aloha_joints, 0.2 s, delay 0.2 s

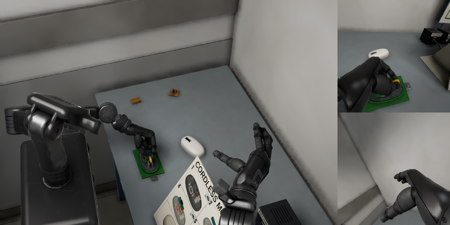R joints 64 42 -32 118 -100 38 -112, 437 -35 508, -5 98 -20, 90 14 42, 96, tips 15 -12 123, 21 106 124, 4 106 125, -13 107 122, -28 104 102. L joints -48 45 33 125 88 -43 11, 281 321 62, 8 -67 -74, -99 -13 1, 0, tips 15 -37 124, 16 -56 125, 7 -44 67, -10 -41 60, -22 -41 54. Torso joints 305. Base. Camera 114 -647 1300, 17 68 -72, 97 -24 0
[-0.831, 0.780, 0.568, 2.188, 1.535, -0.745, 0.198, 0.00, 0.015, -0.037, 0.124, 0.016, -0.056, 0.125, 0.007, -0.044, 0.067, -0.010, -0.041, 0.060, -0.022, -0.041, 0.054, 1.120, 0.729, -0.550, 2.063, -1.743, 0.670, -1.948, 1.00, 0.015, -0.012, 0.123, 0.021, 0.106, 0.124, 0.004, 0.106, 0.125, -0.013, 0.107, 0.122, -0.028, 0.104, 0.102, 0.305, 0.000, 0.000, 0.000]

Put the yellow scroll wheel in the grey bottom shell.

[-0.829, 0.778, 0.563, 2.184, 1.534, -0.742, 0.192, 0.00, 0.016, -0.042, 0.123, 0.017, -0.050, 0.123, 0.007, -0.044, 0.067, -0.010, -0.041, 0.060, -0.021, -0.041, 0.054, 1.120, 0.729, -0.550, 2.063, -1.743, 0.669, -1.948, 1.00, 0.015, -0.012, 0.123, 0.021, 0.106, 0.124, 0.004, 0.106, 0.125, -0.013, 0.107, 0.122, -0.028, 0.104, 0.102, 0.305, 0.000, 0.000, 0.000]
